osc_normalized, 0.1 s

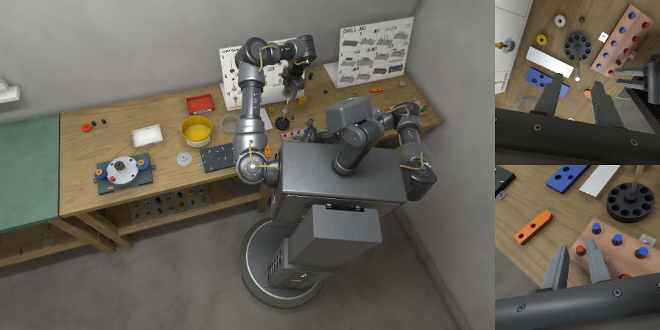R 446 60 60, 32 69 -65, 91 -42 0, 24. L 578 105 236, 0 0 -100, -82 -58 0, 40. Base. Camera -361 281 1244, 48 -1 -88, 7 -100 4

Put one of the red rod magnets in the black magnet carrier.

[0.000, 0.000, 0.000, 0.000, 0.000, 0.000, 0.56, 0.002, -0.004, -0.044, 0.000, 0.000, 0.000, 0.37, 0.000, 0.000, 0.000]
